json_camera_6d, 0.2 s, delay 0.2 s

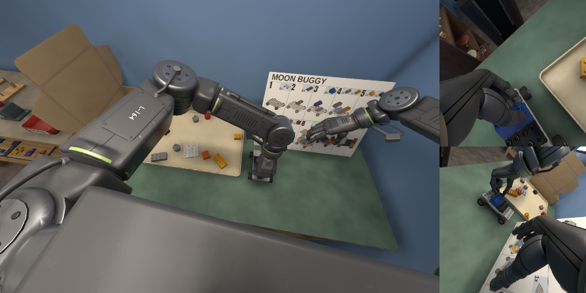R 374 -18 534, 1 52 86, -99 -10 7, 80, tips 13 -7 104, 18 85 106, 3 85 106, -11 86 102, -23 83 88. L 141 84 559, 1 20 98, 14 -97 19, 11, tips 13 -23 105, 20 -47 106, 5 -47 105, -8 -35 50, -18 -34 45. Camera 578, 0 -52 -86
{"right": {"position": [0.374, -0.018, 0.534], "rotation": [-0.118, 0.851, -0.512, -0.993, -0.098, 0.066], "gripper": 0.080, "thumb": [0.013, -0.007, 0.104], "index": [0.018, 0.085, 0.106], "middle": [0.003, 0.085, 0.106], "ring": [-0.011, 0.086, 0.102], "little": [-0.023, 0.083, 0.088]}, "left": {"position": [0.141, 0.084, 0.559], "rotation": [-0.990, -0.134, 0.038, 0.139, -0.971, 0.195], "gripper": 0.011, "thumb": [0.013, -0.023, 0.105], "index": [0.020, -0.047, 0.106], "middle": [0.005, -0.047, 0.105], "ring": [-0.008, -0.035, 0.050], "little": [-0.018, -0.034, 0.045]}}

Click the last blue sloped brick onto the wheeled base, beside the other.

{"right": {"position": [0.374, -0.018, 0.534], "rotation": [-0.118, 0.851, -0.512, -0.993, -0.097, 0.067], "gripper": 0.080, "thumb": [0.013, -0.007, 0.105], "index": [0.018, 0.086, 0.105], "middle": [0.003, 0.086, 0.106], "ring": [-0.011, 0.086, 0.102], "little": [-0.023, 0.085, 0.087]}, "left": {"position": [0.141, 0.085, 0.559], "rotation": [-0.990, -0.134, 0.038, 0.139, -0.971, 0.195], "gripper": 0.016, "thumb": [0.013, -0.021, 0.105], "index": [0.020, -0.050, 0.106], "middle": [0.005, -0.050, 0.105], "ring": [-0.008, -0.035, 0.049], "little": [-0.018, -0.034, 0.044]}}
